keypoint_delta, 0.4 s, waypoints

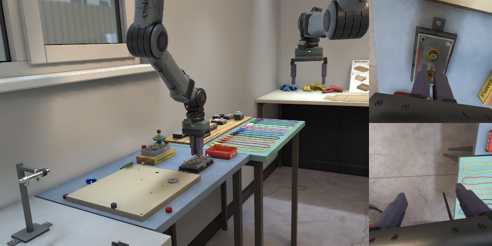R 453 140 1260, 0 100 0, -92 0 40, 94. L 27 382 1229, -1 100 0, -85 -1 52, 15. Base. Camera 1239, -1 21 98, 100 6 0

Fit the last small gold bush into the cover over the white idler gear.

L500503501513500492488500507 B500500500
